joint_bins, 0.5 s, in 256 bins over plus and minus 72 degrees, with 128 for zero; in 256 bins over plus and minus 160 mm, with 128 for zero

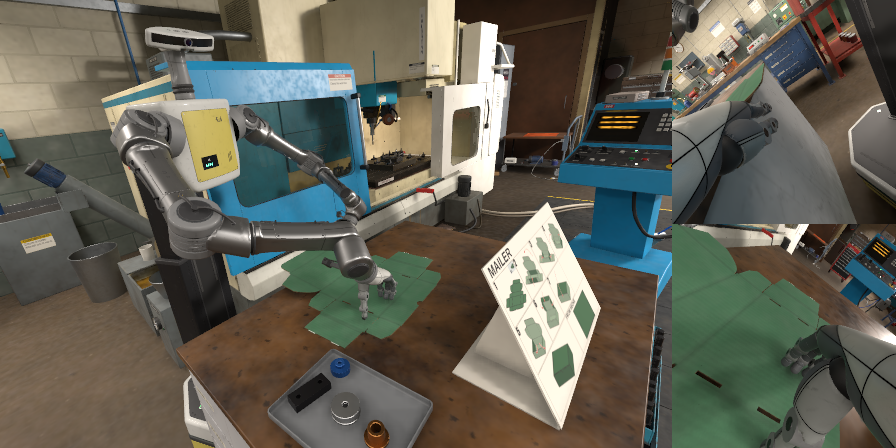R joints 49 39 -61 73 92 -48 -42, 681 -164 868, -5 3 -100, 34 94 1, 89, tips 10 -2 134, 25 104 135, 7 103 135, -11 105 131. L joints 25 51 -53 95 106 -59 -87, 437 214 801, -6 -23 -97, 28 93 -24, 38, tips 30 -104 101, 28 -151 109, 5 -165 111, -18 -156 106. Torso joints 873. Base. Camera 867 -887 1404, -33 87 -36, 94 32 -9

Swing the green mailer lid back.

128 128 128 128 128 128 128 234 128 128 128 128 128 128 128 129 128 128 128 128 133 129 130 136 126 130 143 93 128 128 128 128 128 128 128 128 128 128 128 127 128 128 128 128
